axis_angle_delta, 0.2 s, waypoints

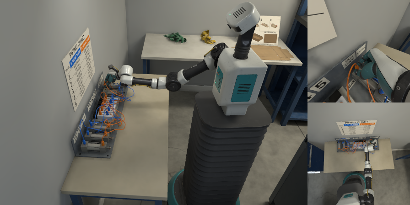R 705 -422 951, 60 15 -79, 28 -96 3, 2, tips 13 35 124, 16 58 125, 7 45 62, -10 43 56, -22 42 51. Base. Camera 467 962 1864, -6 -79 -61, -100 6 2

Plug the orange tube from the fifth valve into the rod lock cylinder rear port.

position: 0.0 0.0 0.0; rotation: -0.09 0.97 -0.22 0.1; gripper: 0.0; thumb: 0.2 1.3 -0.4; index: 0.2 -1.2 -0.4; middle: 0.0 0.0 0.0; ring: 0.0 0.0 0.0; little: 0.0 0.0 0.0
base: 0.0 0.0 0.0
